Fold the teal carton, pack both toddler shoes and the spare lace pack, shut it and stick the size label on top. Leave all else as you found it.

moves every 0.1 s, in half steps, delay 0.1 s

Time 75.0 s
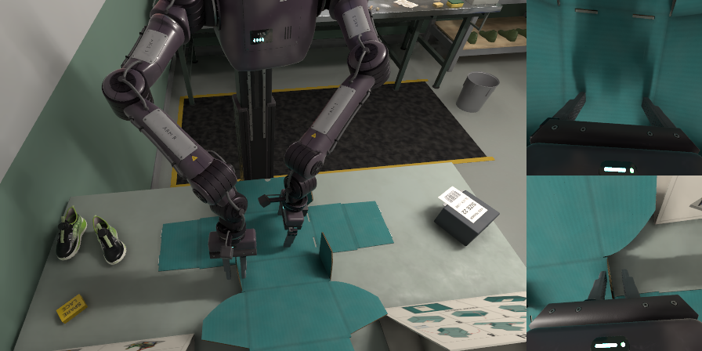C549 R477695333503593464400500492024e419602401 L509709377485599498489500599103e560601429

hold
R500500503
hold
hold
R502498501500500500497
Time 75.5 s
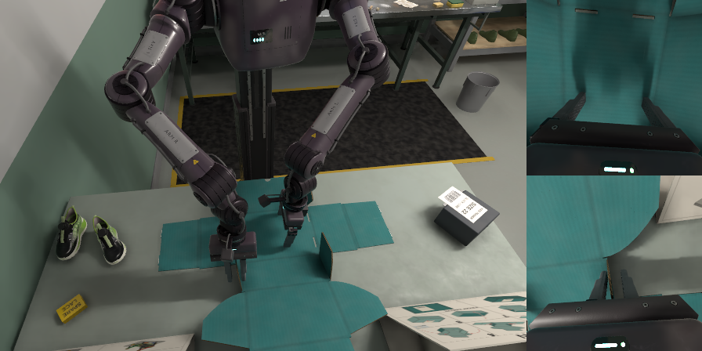C549 R477696332503593463400501492024e420604401 L509709377485599498489500599103e560601429

R506500495500498500497
R516500482500494500500
R516500479500492500500
Re518494493
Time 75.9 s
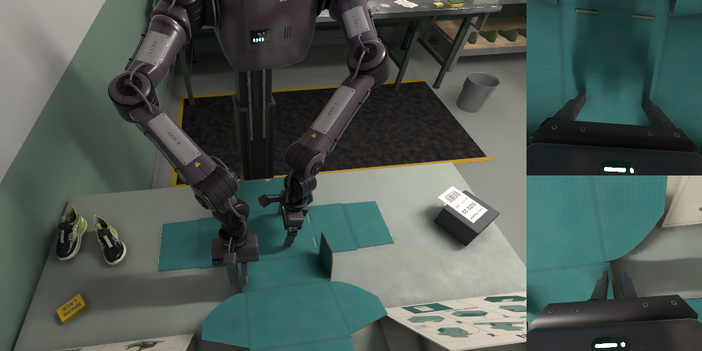C549 R479697329505593464401501489021e422604400 L509709377485599498489500599103e560601429

hold
hold
R502498501500500500497
hold
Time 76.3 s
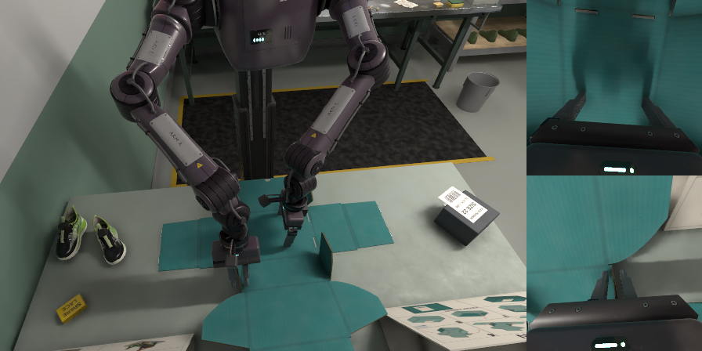C549 R480697329505593464401501488021e424603400 L509709377485599498489500599103e560601429

hold
R500498503499500502497
hold
R500500503500500500497
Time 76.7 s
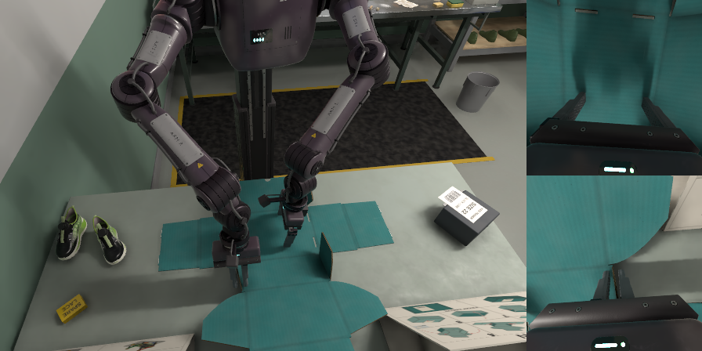C549 R480697329505593464401500488015e424603400 L509709377485599498489500599103e560601429

hold
R502498501500500500497
R502498501
R502498501500500500497
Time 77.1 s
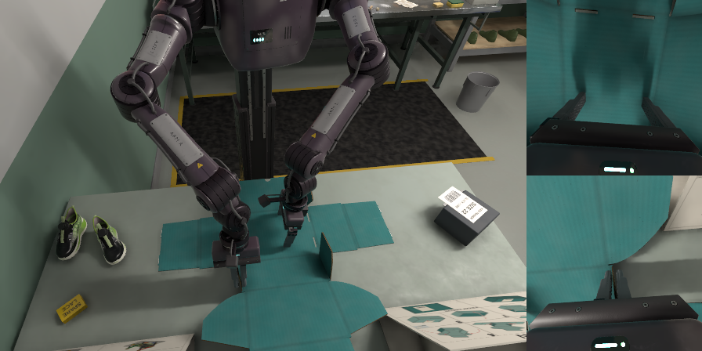C549 R480697329505593464401500488008e424603400 L509709377485599498489500599103e560601429

hold
hold
R498496506
R497488513497500500500
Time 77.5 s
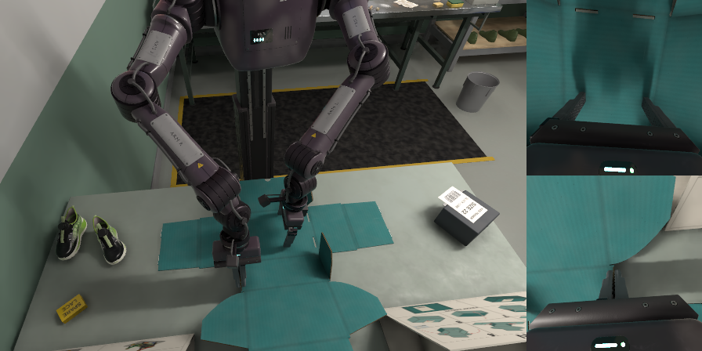C549 R480697329505593464401501487003e424603400 L509709377484599498489500599103e560601429

R496480525
R495474536497502500500
R495474546494500501500
R494478551494500501500
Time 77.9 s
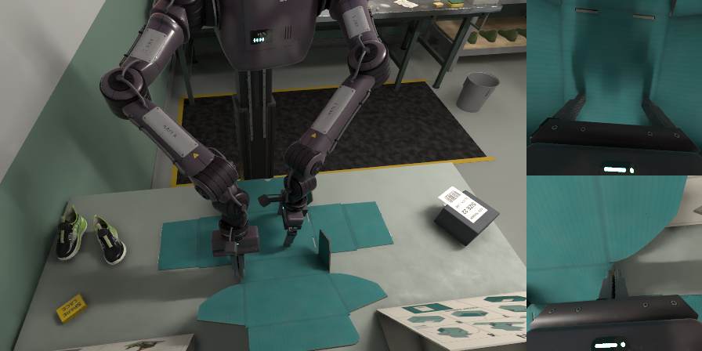C549 R479692334505592460401500488003e418602401 L509709377484599498489500599103e560601429

R494486554497500500500
R495494556497500500500
R495500556497500500500e474494511
R495506556498500499500
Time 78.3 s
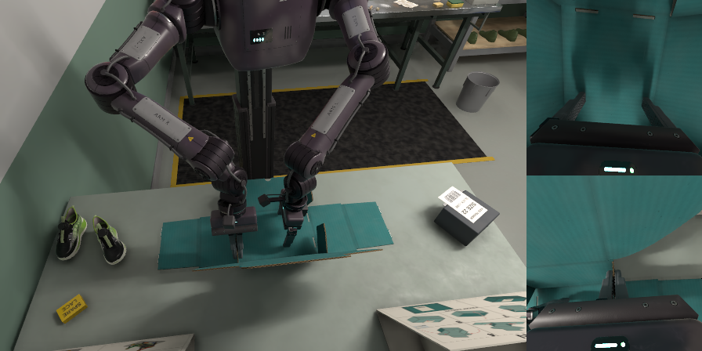C549 R478688345505589456401500488003e409601405 L509709377484599498489500599103e560601429

R494512554498500499500
R495516549497498500500
R496518542497500500500
R497516530
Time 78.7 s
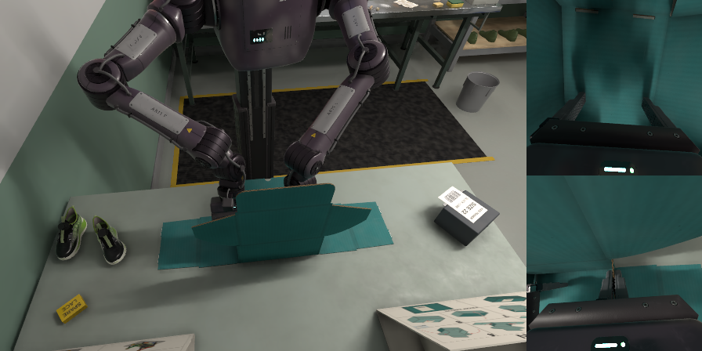C549 R477690356506588452401500488003e404600408 L509709377484599498489500599103e560601429

R498512519
R499510514
hold
hold
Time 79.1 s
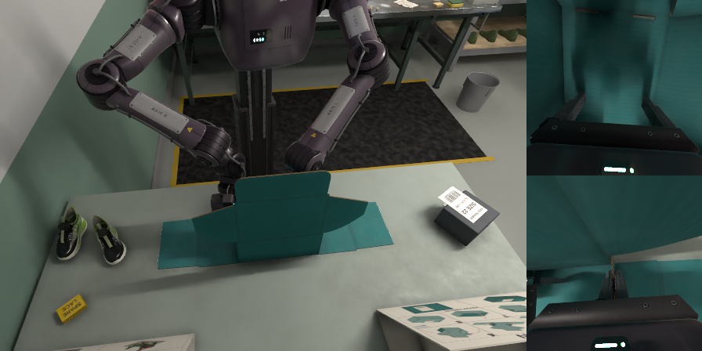C549 R476691358506587452401500488003e403601409 L509709378484599498490500599104e560601429

hold
R502502501504500501500
R501498496507500500500 L502512507500498500497
L505494504
R501498498 L508468499
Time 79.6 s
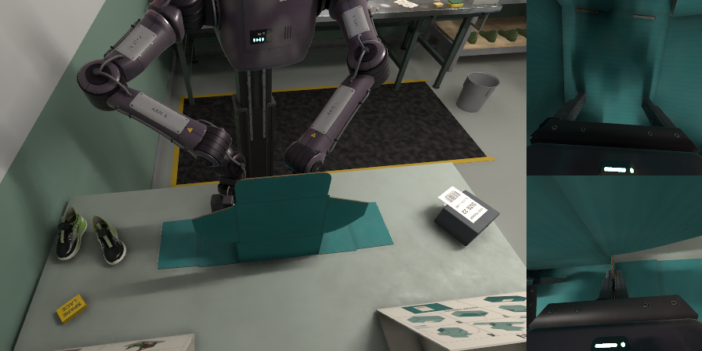C549 R476691358506589454401500488003e403601408 L509709378484599498490500599104e560601429

L512434494499496502500
L515416497497492500497
L519424505494482501500e546456502
L520438513493474502497
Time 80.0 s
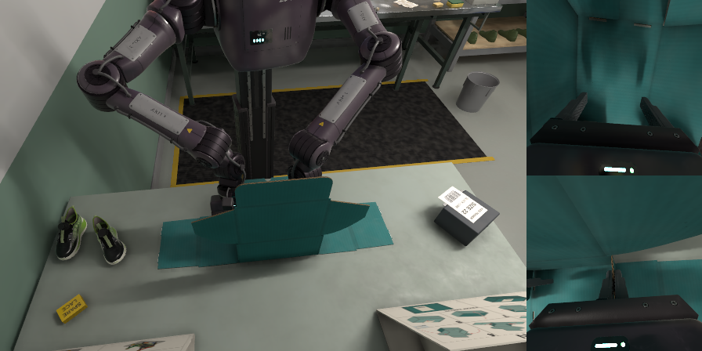C549 R476691357506589455401500488003e403601408 L512697376484599497486501599098e567594429

L521448519492468501500
L520452520492466501497
L520454520490466503500
L521460521489466502497
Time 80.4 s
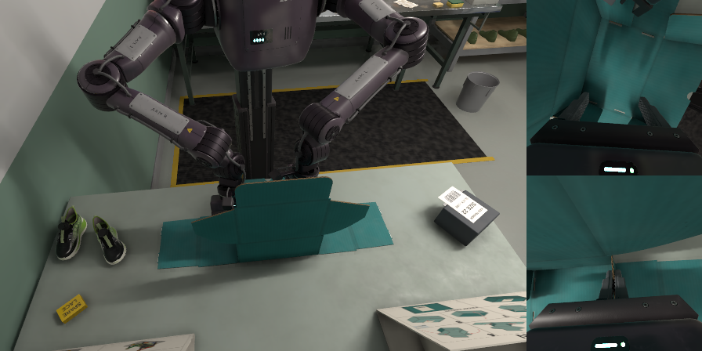C549 R476691357505589455401500488003e403601408 L516685379485598487463507593092e580588432

L521468521488466503500
L519476522488466506497
L516488522487466507500e531500519
L513498523485468506497
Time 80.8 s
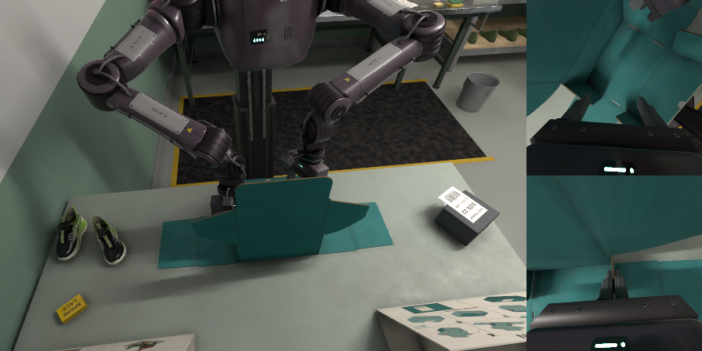C549 R476691357506589455401500488003e403601408 L520677384488596474440514579086e590587437

L513500523485470506500
L515502524484468508497
L515502524484468508500
L515502524484468508497
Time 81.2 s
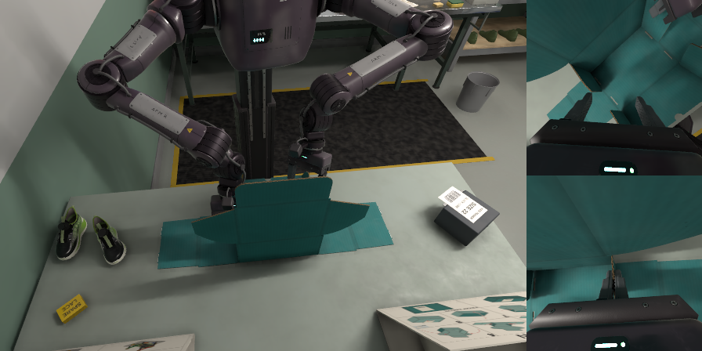C549 R476691357506589455401500488003e403601408 L523677388491591460421518559080e596589441

L515502524484468508500
L515500524484470508497
L516500525484470508500
L513502525484468508497e502522504
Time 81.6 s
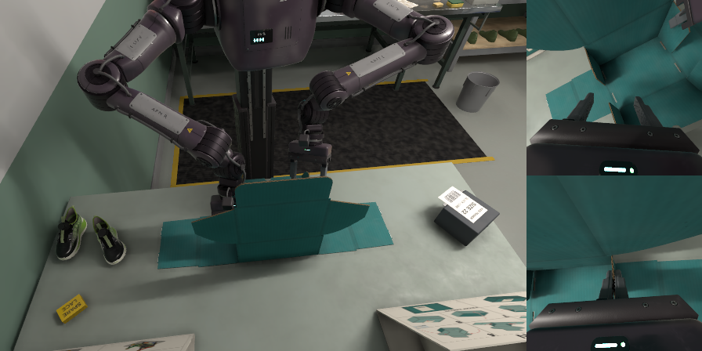C549 R476691357505589455401500488003e403601408 L526677393497585448408519536074e599593444

L513508525483468509500e496524505
L511518521483472509497e500528507
L507538518480474513500e500518503
L504556518476476515497e487496487
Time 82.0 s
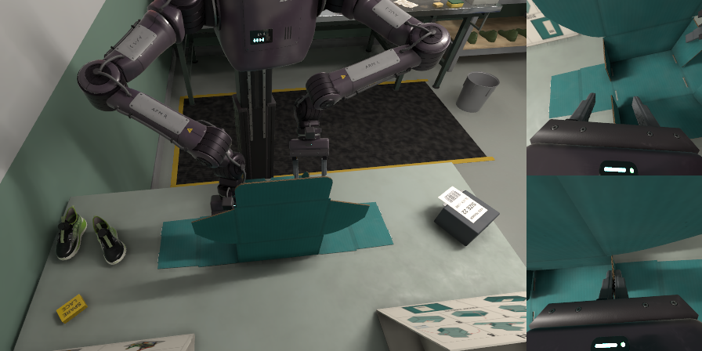C549 R476691357505589455401500488003e404601408 L529680398505578437402515511068e599599446

L503568515475480516500e455472460
L503568510475482516497e427472441
L507544488484488511500
L504518468498494506497e494506498
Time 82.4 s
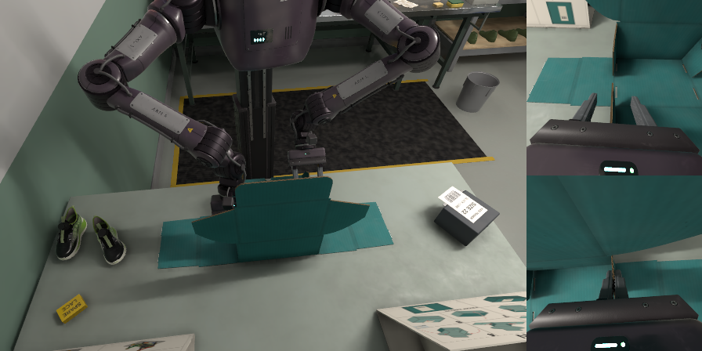C549 R476691357505589455401500489003e404601408 L530694401508566425400503492062e590597439

L503500460509498504500e535520527
L507490455518500503497e543524536
L510492447520500503500e531524529
L512500444520500503497e513518515
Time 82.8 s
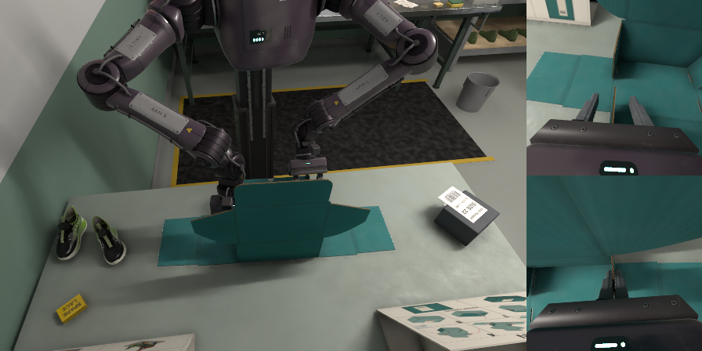C549 R476691357505589455401500489003e404601408 L530695392508570429401500489056e594600442

L511510443519500502500e493512500
L510518444519500502497e481508488
L507524448519500502500e475508483
L508532453517500501497e469510481
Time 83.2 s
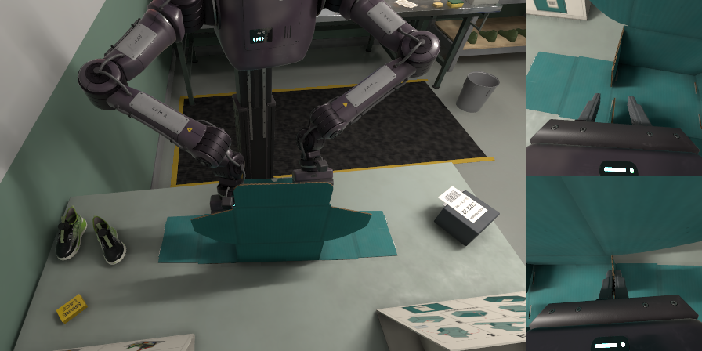C549 R476691357505589454401500489003e404601408 L532694380506580441401500489050e594603443

L505534466512500501500
L503532482506500502497
L501528498
L502522507496502499497
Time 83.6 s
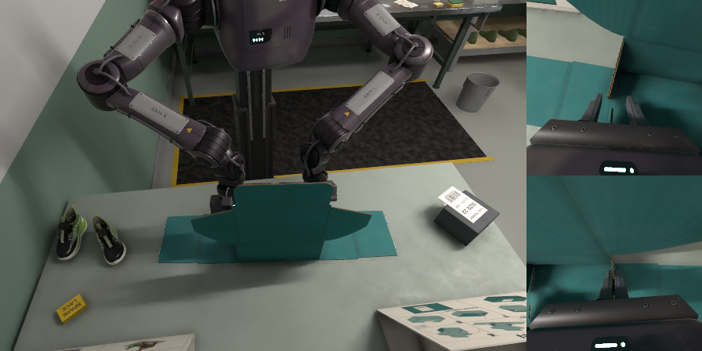C549 R476691357505589455401500489003e404601408 L532697371506587451401500488044e589603440

hold
L503520510496502499497
hold
hold
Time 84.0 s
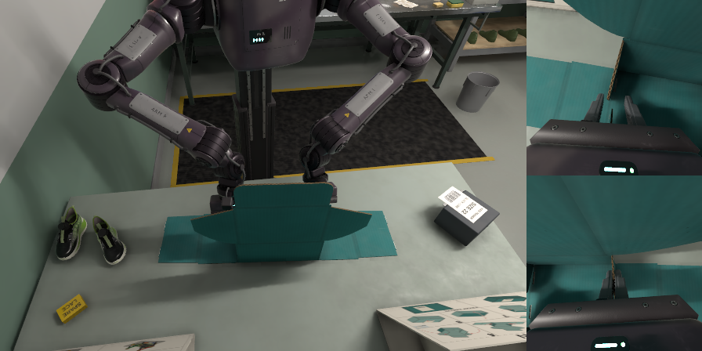C549 R476691357505589455401500489003e404601408 L532698371505588452401500488038e589604440

L505522504
L504522498
L504522495
L504522491
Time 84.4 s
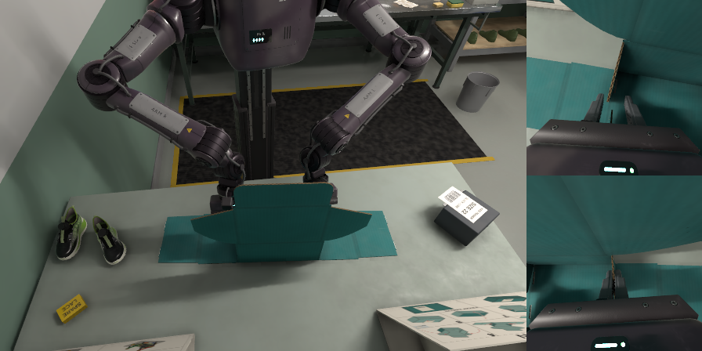C549 R476691357505589455401500489003e404601408 L532698370506588452401500488038e588604439

L506522489
L506522489
L502520494
L501516498
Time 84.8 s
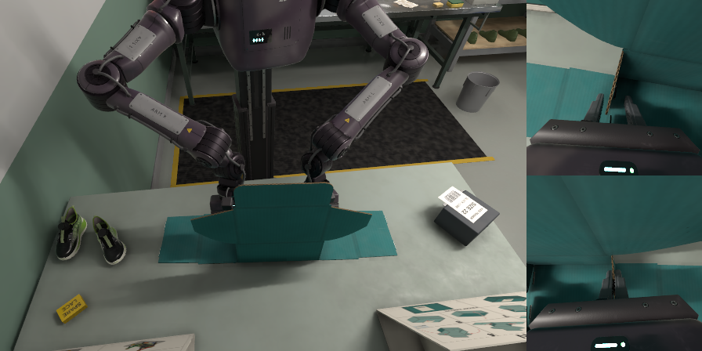C549 R476691357505589455401500489003e404601408 L533699366506588452401500488038e586605438

hold
L501508506
hold
L501508508496500499500
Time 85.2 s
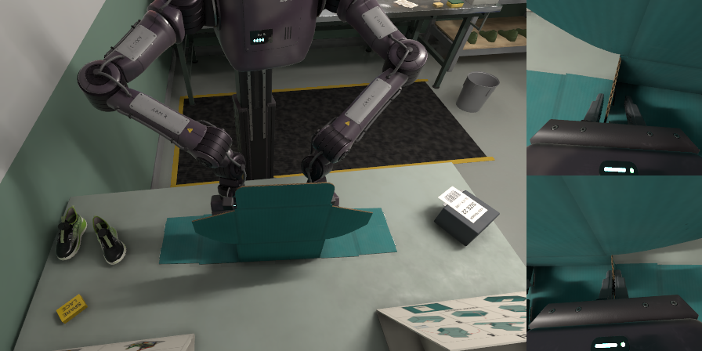C549 R476691357506589455401500488003e404601408 L533700365506587451401500489038e585605438

hold
hold
hold
R502500501497500500500
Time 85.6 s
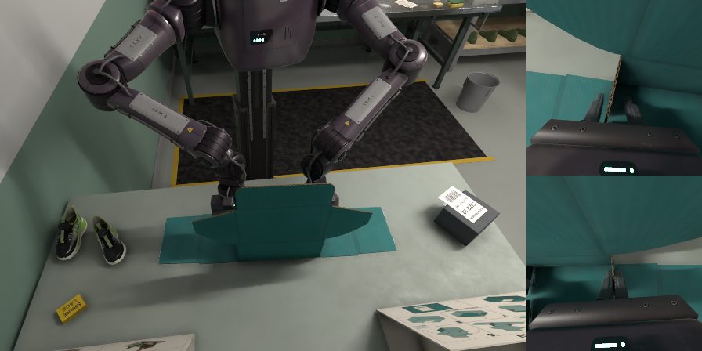C549 R476691357506589455401500488003e404601408 L533700365506587451401500488038e585605438

R505500504 L500506507496502499462
hold
hold
hold
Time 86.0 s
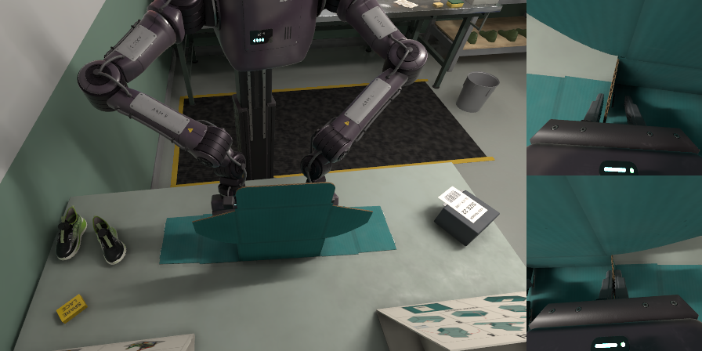C549 R477691358506589454401500488003e404601408 L533700365506587450401500489038e586605438

L502504507497500500500
hold
L501506506
hold
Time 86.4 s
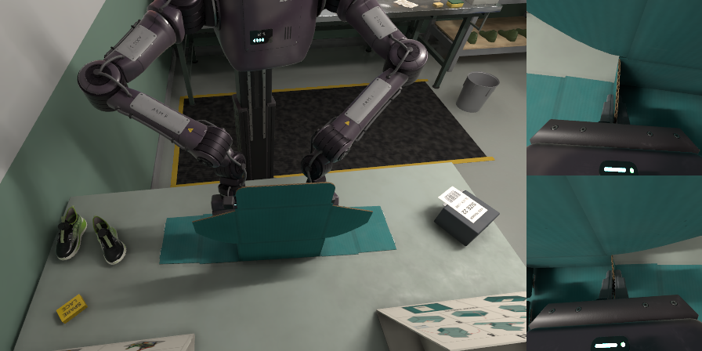C549 R477691358506589454401500488003e404601408 L533700365506586450401500489003e586605439

R502500501498498499500
hold
hold
R503500502500500500520
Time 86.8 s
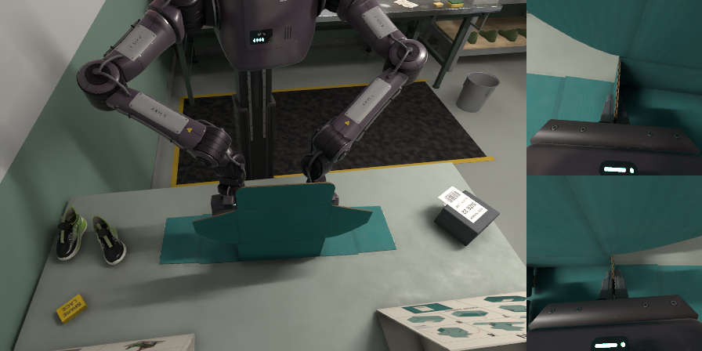C549 R477691358506588453401500488003e403601408 L533700365506586450401500489002e586605439

R503498502500500500521
R503496502
R502488504500502500519
R498458516502506501500
R489434527504508501496e491476498
R469436527504508501500e480470507
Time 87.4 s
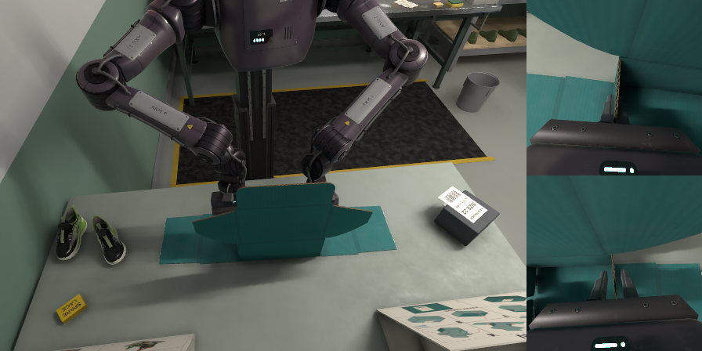C549 R476687359505589454401500490024e403600408 L533700365506586450401500489002e586605439

R450454522506506502494
R426480514507502500500
R410502506507500500497
R402510503506500502500
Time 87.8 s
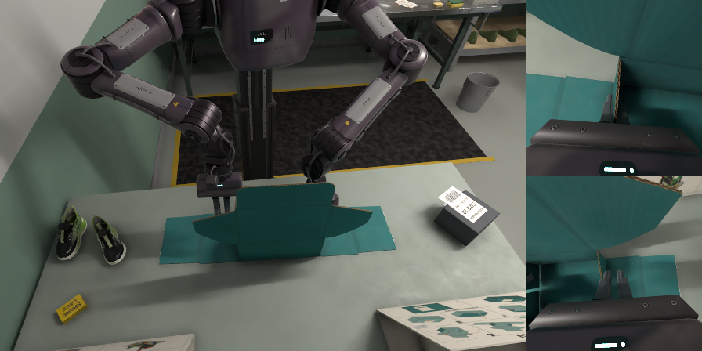C549 R465677363503591458400500494011e394594414 L533700365506586450401500489002e586605438

R403510502504500501493
R403510502506500499500
R402512503506500499500
R408516502504500501500
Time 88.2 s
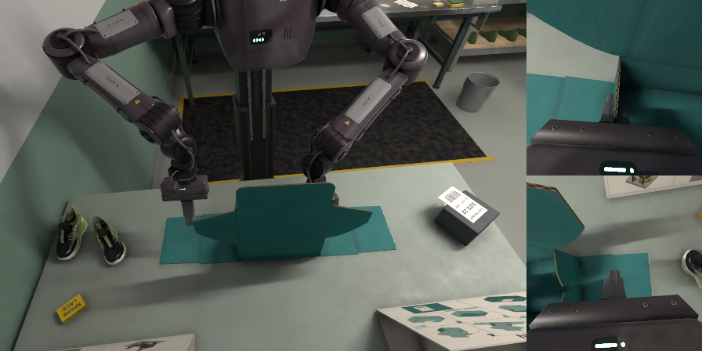C549 R443679363503592462400500494000e381590428 L533700365506586450401500489002e586605439

R413522502504500501500
R426540501503500502500
R439558501502502504500
R453570502502502504500
